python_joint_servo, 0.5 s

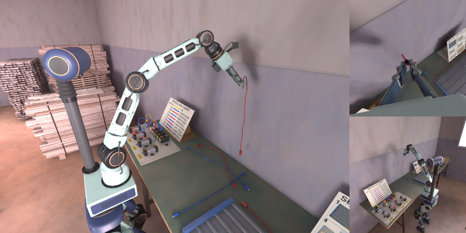R joints -15 25 -47 47 18 70 3, 672 -162 614, 64 -29 -71, -41 -91 0, 12. Torso joints 369. Base. Camera -15 -695 818, 45 78 -43, 86 -50 -2
arm.servo_j([-0.255, 0.436, -0.824, 0.815, 0.306, 1.220, 0.051])
arm.gripper.move(0.012)
torso.move(0.369)
base.move(0.000, 0.000, 0.000)

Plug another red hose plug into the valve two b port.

arm.gripper.move(0.000)
